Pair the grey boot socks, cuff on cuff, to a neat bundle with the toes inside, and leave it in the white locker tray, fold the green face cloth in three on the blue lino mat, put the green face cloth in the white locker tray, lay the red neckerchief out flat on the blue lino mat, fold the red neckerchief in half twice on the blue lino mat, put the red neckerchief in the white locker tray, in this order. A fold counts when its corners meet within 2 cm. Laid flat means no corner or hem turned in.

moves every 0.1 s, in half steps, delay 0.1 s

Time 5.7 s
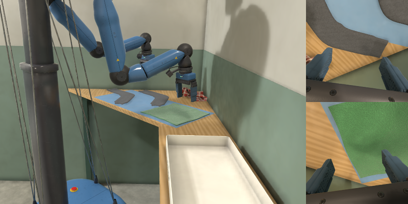C516 R542583556510599503447503585094e465550533 L495574670513599511427502568093e420531627

R448506581507534505460 L475520524515502486460
R446506581505534505460 L473520524513502487468
R444506582505534505472 L471520525513504487500
R444506582506534507500 L469518525515504486500
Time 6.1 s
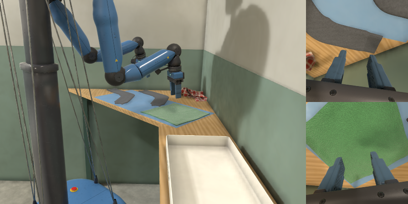C516 R531584574509599505471498596046e459551534 L489579676523595521429502570039e409539624

R444506582506534507500 L469518525515504486500
R446504581504532507500 L471520525515504486500
R447506583503532505500 L473520524515502486500
R447506583501534506500 L473520524515502486500
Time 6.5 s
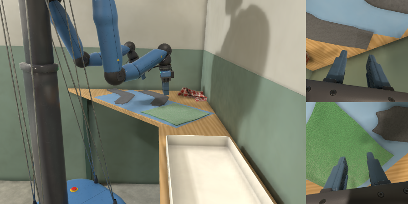C516 R520586589507600506493495600039e458551536 L483582681532590529431501572039e399544620

R447504583501534506500 L471518525515504486500
R454504571501530506500 L474516522512504489500
R474502540501518504500 L486510511507502492500
R492500512 L497502503
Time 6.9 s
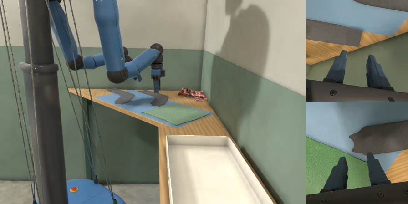C516 R508587608504600505520495598039e460550542 L477587686542582538433500574039e390548616

hold
hold
hold
R500524502498500502503 L511524512
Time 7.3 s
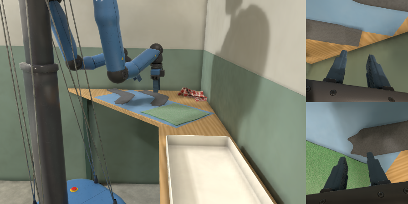C516 R508587608504600505521494598039e460550543 L477587686543582538433500574039e389548615

R500550502497500503504 L523548522500500500497
R502560502495500503500 L528554527
R502560502495500503506 L528552527
R502556502497500503500 L526552523
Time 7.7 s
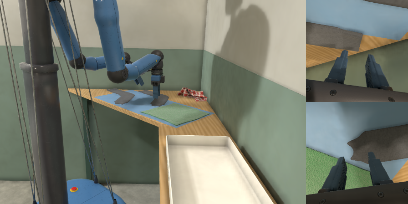C516 R508596609502600502521497598044e461550543 L481595690543582538433500574037e393547619

R500550500498500502500 L520546518
R498540498 L510538510
R498530498 L503528503
R500516498 L500514500
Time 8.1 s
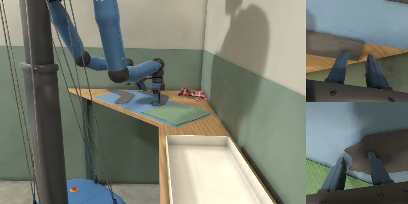C516 R508608609500600500521500598045e461550544 L485606695543582538433500574036e398544623

R500504500498500500489 L500506498500500500492
R501506506 L501506496
R503506512498498500477 L505506493498500502483
R503506514 L508506492
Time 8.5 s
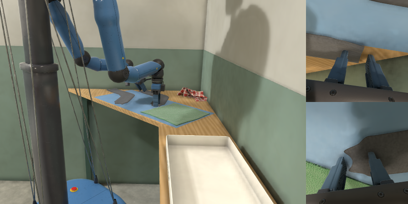C516 R508608609500600500521500598045e461550544 L485607694543581539433500574036e399544623

R503506514500500500466 L508506492500500502485
R503506512 L507506492
R502506510 L506506490
R501506506
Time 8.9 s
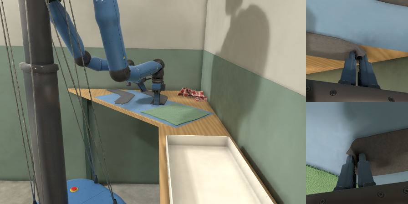C516 R509608613501600501520499598011e463549547 L487607693543582539433500574010e399543623

hold
R500506502
R500506502498500500495 L500506500498500500495
R500506502498500500495 L500506500498500500495
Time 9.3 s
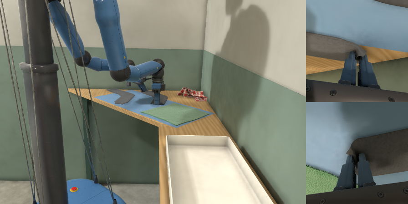C516 R509608613501600501520499598011e463549547 L488607692543582539433500574010e400543623

R500506502500500500495 L500506500498500500495
hold
L500506500500500502500
L500506500
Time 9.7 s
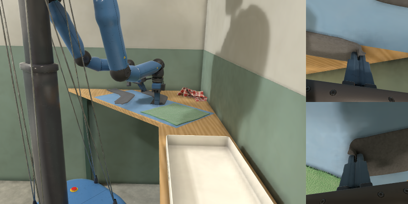C516 R509608613501600501521499598004e463549547 L488607692543582539433500574003e400543623

hold
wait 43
R500496498 L500496498
R500480500 L500480498
R502466502 L502466500
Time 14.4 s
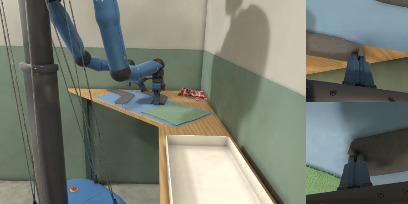C516 R509608613501600500521499598004e463549547 L488606692542582539433500574003e399544623

R502458502 L502460500
R500468500 L500468498
R500486498
hold
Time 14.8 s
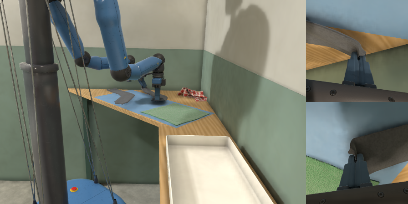C516 R509601614501600500521499598004e463549548 L488599692542582539433500574003e399544622

R500500500
hold
L500498500
hold
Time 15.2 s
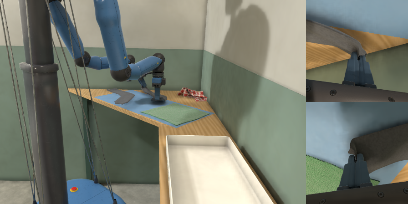C516 R509600613501600500521500598004e463549548 L488599692542582539433500574003e399544622

hold
hold
hold
R470480503502500500500 L470480503
R442460507504500499500 L438462505
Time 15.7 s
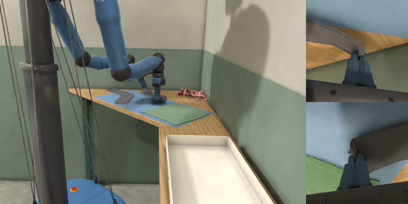C516 R509600613501600500521500598004e463549548 L488599692542582539433500574003e399544622

R428454508505500497500 L425454504
R426458506505500497500 L423456505
R426466506 L422466507
R426478508502498502500 L420478507500498500500
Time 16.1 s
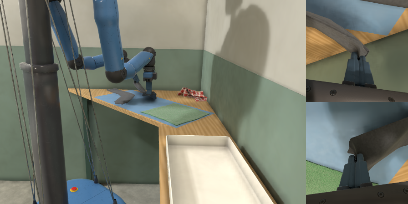C516 R495591615503600504520496598004e458550543 L473589693543582539433500574003e389548617

R422492507500496502500 L418492508500496500500
R418500508498496502500 L414502509500496500500
R416508508498496502500 L411508507500496500500
R422514507498496502500 L415514506500496500500
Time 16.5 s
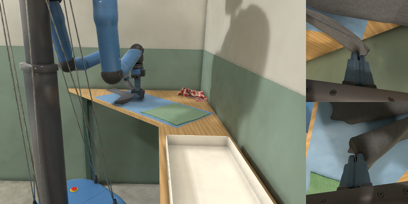C516 R477589617502600504518495598004e454551540 L455587695542582539431500573003e379550611

R436526506498498502500 L431526505
R452540504498500502500 L447540503
R460548503497500503500 L458548503
R464550502497500503500 L462550504
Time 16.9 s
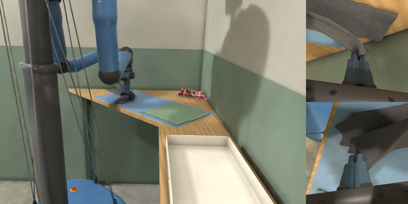C516 R463594618501600503517497599004e452551538 L439592696542582540430500572003e372551605

R464548504496500501500 L462548504
R466544503 L462546502
R480526500 L476528501
hold
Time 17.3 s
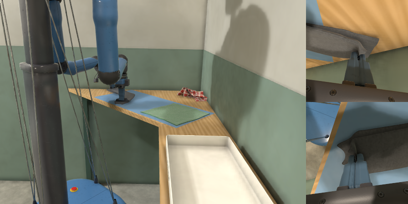C516 R455605619501600500517500599004e451551539 L431603696541582540430500572003e370552602

R500500500
hold
hold
R500500500 L500500500
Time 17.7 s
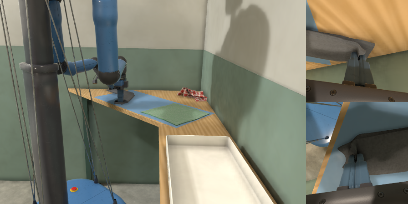C516 R454606619500600500517500599004e451551539 L430604696541582540430500572003e370552601

hold
R500500500500500500519 L500500500500500500520
hold
hold
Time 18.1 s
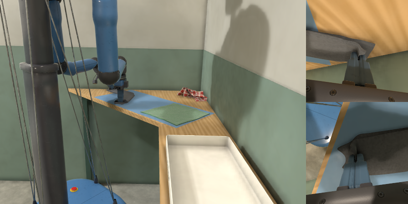C516 R454606619500600500517500599004e451551539 L430605696541582540430500572003e370552601

hold
hold
hold
hold
